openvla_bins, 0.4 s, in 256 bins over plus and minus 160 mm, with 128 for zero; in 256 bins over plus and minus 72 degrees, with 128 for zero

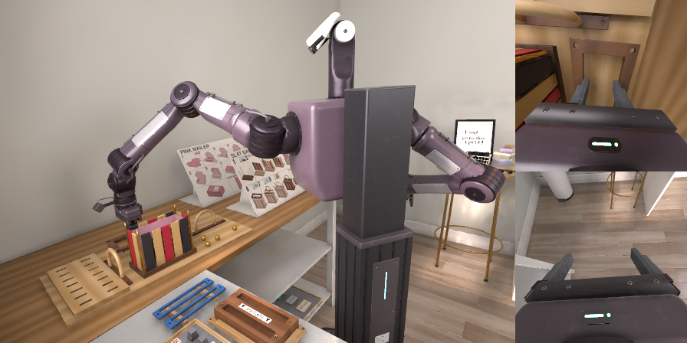R 638 136 1384, 44 52 73, 81 12 -58, 110. L -433 230 1049, 6 96 27, -69 -16 70, 44. Base. Camera 542, -6 -96 -27

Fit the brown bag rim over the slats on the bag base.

128 128 128 128 128 128 255 137 56 99 128 127 128 109 128 128 128
